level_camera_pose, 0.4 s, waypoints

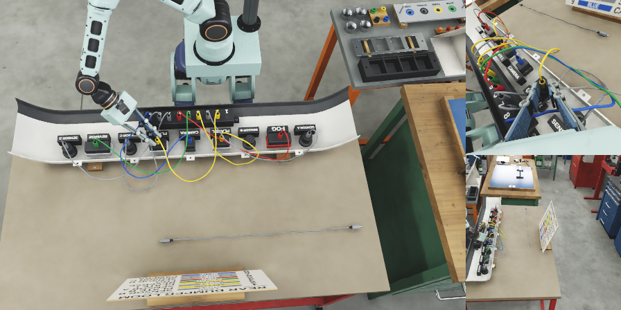R -209 1316 655, 64 71 -31, -44 0 -90, 22. Base. Camera 1397, 4 91 41, 100 -5 0
R448829414564571469456500410022 B500500500

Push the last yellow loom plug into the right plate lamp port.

R444824416563571469456500410022
